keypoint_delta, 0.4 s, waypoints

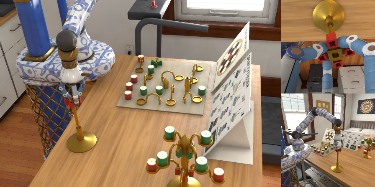R -313 818 1136, -4 100 -4, -72 -5 -70, 23, tips 0 -8 145, 23 11 145, -22 11 145. Base. Camera 1050, -4 58 81, 100 6 0

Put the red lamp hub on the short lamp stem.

R509578508472500474494497495t500508496i486492493m514493493 B500500500
